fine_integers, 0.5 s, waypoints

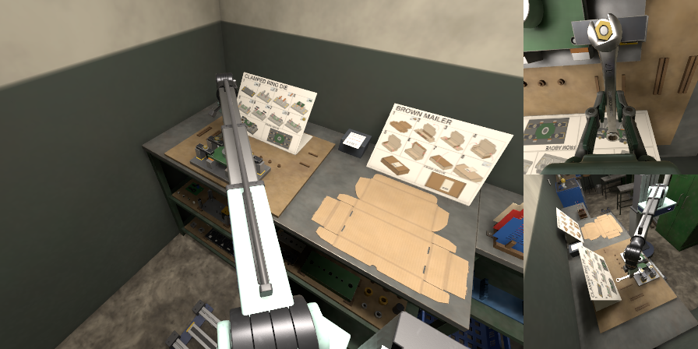R 706 -650 122, 0 0 -100, 100 -3 0, 17. Base. Camera 2 102 792, 41 -59 -70, -83 -56 0
70575,-65011,12205,22516,21851,15,1672,0,0,0

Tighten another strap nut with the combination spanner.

71437,-67062,12689,22184,22193,9,852,16,0,0
